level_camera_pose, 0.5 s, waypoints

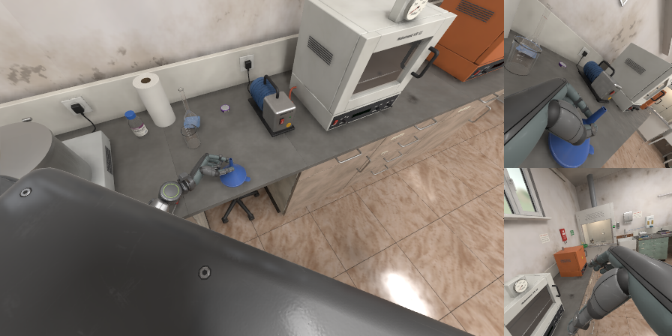R 602 149 300, -5 61 79, 92 -29 28, 114, tips 18 -13 147, 25 124 148, 5 125 149, -15 125 145, -33 123 122. L -90 682 444, 95 28 15, 16 -1 -99, 6, tips 18 -38 147, 19 -69 149, 8 -53 75, -11 -49 67, -26 -49 61. Camera 752, 0 85 53, 100 0 0
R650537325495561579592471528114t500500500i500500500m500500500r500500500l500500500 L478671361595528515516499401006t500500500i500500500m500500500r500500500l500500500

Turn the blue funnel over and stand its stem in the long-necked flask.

R651537325 L477657376585550517508520402000t501490497i501508497r499498499
